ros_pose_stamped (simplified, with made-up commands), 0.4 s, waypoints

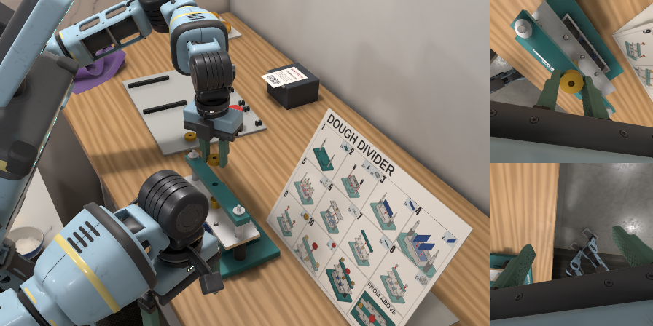R 468 -362 1058, 0 0 -100, -64 -77 0, 110. L 487 67 1014, -1 1 -100, 91 -41 -1, 30. Base. Camera 577 -953 1789, -2 79 -61, 100 2 -1
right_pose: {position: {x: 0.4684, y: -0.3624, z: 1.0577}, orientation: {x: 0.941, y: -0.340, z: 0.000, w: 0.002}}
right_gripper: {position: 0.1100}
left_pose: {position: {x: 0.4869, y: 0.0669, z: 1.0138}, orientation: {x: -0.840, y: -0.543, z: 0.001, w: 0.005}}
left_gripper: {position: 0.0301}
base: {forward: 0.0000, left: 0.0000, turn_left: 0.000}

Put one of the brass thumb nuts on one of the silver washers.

right_pose: {position: {x: 0.4683, y: -0.3626, z: 1.0583}, orientation: {x: 0.941, y: -0.340, z: 0.000, w: 0.001}}
left_pose: {position: {x: 0.5284, y: -0.0204, z: 1.0120}, orientation: {x: -0.804, y: -0.595, z: 0.001, w: 0.002}}
left_gripper: {position: 0.0000}
base: {forward: -0.0006, left: -0.0002, turn_left: 0.000}
